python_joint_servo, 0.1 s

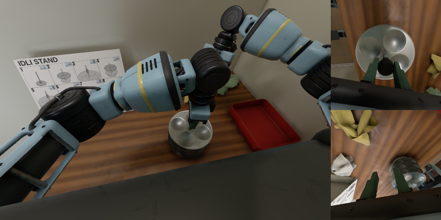R joints 103 42 -77 72 106 -98 -95, 544 -265 205, -23 33 -92, -81 -59 -1, 35. L joints 96 -13 -77 84 73 -104 -13, 370 -152 182, 1 -1 -100, 96 -28 1, 32. Torso joints 456. Base. Camera 155 -14 563, 58 -12 -80, -20 -98 0
right.servo_j([1.801, 0.741, -1.343, 1.264, 1.854, -1.711, -1.651])
right.gripper.move(0.035)
left.servo_j([1.678, -0.224, -1.340, 1.470, 1.277, -1.818, -0.232])
left.gripper.move(0.032)
torso.move(0.456)
base.move(0.000, 0.000, 0.000)

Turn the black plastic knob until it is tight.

right.servo_j([1.802, 0.741, -1.343, 1.261, 1.854, -1.712, -1.653])
left.servo_j([1.672, -0.228, -1.355, 1.460, 1.278, -1.813, -0.273])
left.gripper.move(0.000)
